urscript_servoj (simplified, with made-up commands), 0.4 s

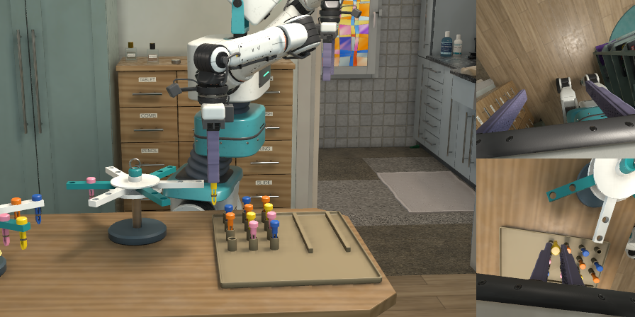R joints 118 24 81 101 66 82 39, 136 -640 177, 0 -1 -100, -27 96 -1, 19. L joints 139 48 -101 117 130 -98 69, 320 190 292, 0 0 -100, 0 -100 0, 128. Torso joints 357. Base. Camera 495 -2139 620, -19 95 -25, 98 20 0
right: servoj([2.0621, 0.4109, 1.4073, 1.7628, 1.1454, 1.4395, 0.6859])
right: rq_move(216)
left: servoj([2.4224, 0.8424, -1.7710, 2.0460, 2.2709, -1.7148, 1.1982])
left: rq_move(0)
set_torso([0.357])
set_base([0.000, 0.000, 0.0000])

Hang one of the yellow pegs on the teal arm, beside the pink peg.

right: servoj([2.2221, 0.5473, 1.1646, 1.7703, 1.0328, 1.4846, 0.4827])
right: rq_move(254)
set_base([0.000, 0.000, -0.0002])
